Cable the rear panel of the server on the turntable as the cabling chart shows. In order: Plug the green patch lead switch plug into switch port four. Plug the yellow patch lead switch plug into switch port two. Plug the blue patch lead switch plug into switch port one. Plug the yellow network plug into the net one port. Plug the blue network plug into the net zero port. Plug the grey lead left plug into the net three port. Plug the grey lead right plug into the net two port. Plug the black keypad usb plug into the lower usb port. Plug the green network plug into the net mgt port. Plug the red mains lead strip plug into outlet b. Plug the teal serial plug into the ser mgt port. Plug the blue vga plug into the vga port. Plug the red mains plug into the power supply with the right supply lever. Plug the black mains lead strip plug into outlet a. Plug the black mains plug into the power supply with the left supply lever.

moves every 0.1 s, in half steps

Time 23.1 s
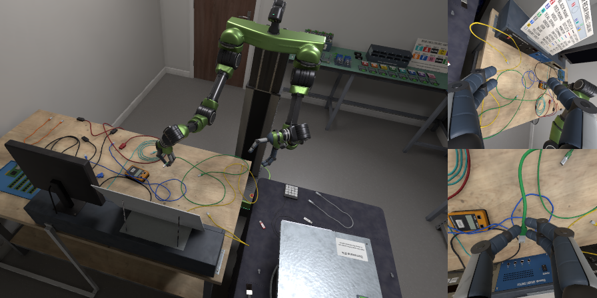C545 R443765488504600497593495463005t500490644i512512646m488512647e494735556 L560717459435563458426434515084t500551645i512450647m488450647e620757538

R351470601476512499500
R353470603474510501500
R354468607472510503500
R358464608469508508500
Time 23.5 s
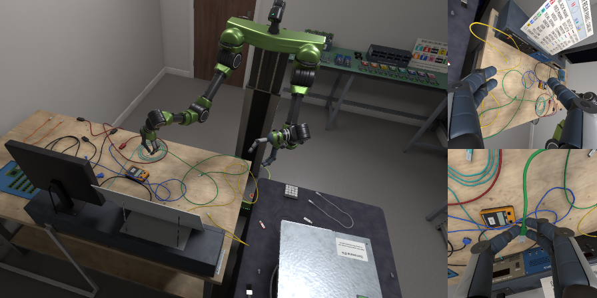C545 R419761503504598483590489458006t500489644i512513646m488512647e483739567 L560717459435563458426434515084t500551645i512450647m488450647e620757538

R362460610467508512500
R381462597471506512500
R407466578477504511500
R440476552485502508500
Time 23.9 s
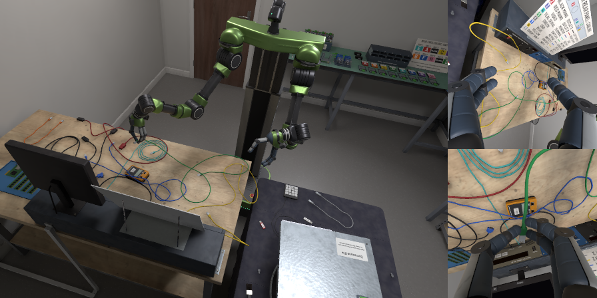C545 R400755517498595468590488457006t500489644i512513646m488512647e475742577 L560717460435563458426434515084t500551645i512450647m488450647e620757538

hold
hold
R499496504498500502500
hold
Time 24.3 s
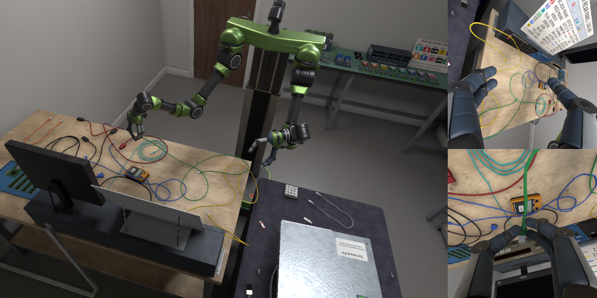C545 R398754519496594465590488458006t500489644i512513646m488512647e474742580 L560717459435563458426434515084t500551645i512450647m488450647e620757538

hold
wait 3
R504496500
hold
R504496501
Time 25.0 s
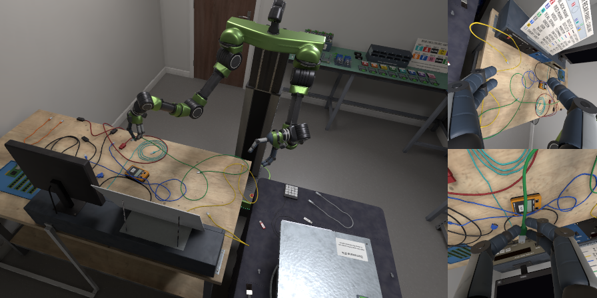C545 R398754519496594465590488458006t500489644i512513646m488512647e474742580 L560717459435563458426434515084t500551645i512450647m488450647e620757538

hold
hold
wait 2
B500496504
B499488512
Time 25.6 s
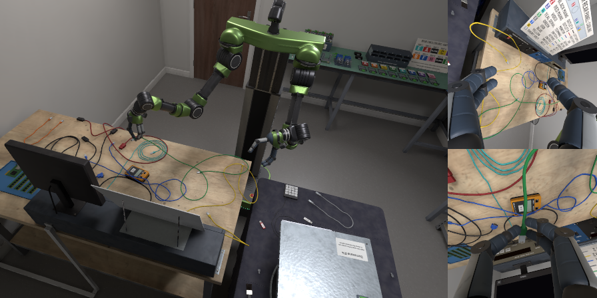C545 R398754519496594465590488458006t500489644i512513646m488512647e473742580 L560717459435563458426434515084t500551645i512450647m488450647e620757538

B499477522
L495498505500500500500 B499467531
B499458540
L493498505 B499451548
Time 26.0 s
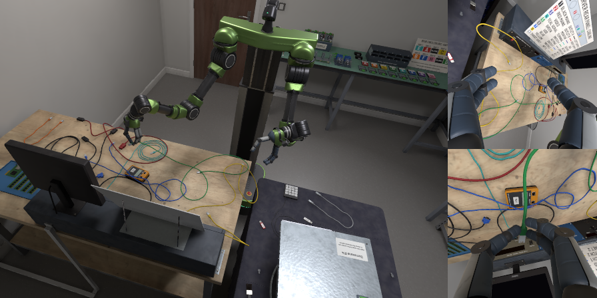C545 R396754508499594465593489466006t500489644i512513646m488512647e466742575 L563717463439563452425434508084t500551645i512450647m488450647e615757546

B499445554
B499441558
B499438561
B500436562
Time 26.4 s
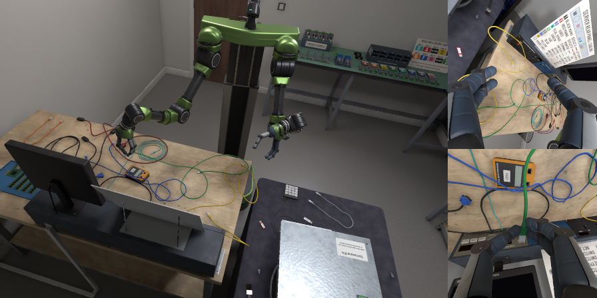C545 R394754486505594465598488482006t500489644i512513646m488512647e452742564 L566717470448563443425434495084t500551645i512450647m488450647e604757561

B500436561
B499439559
B499444556
B499449550
